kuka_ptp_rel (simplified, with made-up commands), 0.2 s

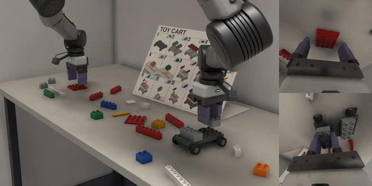R joints 31 23 -92 97 31 -75 -31, 269 -49 80, 0 0 -100, -91 -42 0, 31. L joints -44 8 53 77 45 -60 -41, -113 569 38, 1 0 -100, -45 89 0, 84. Torso joints 572. Base. Camera -76 -1112 488, 13 95 -29, 99 -13 0

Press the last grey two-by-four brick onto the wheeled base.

R: PTP_REL {A1 -0.27, A2 -0.29, A3 -0.09, A4 -0.98, A5 -0.21, A6 0.67, A7 -0.21}
R: GRIP(0.4)
L: PTP_REL {A1 0.30, A2 0.17, A3 -0.24, A4 -0.61, A5 -0.60, A6 0.25, A7 0.21}
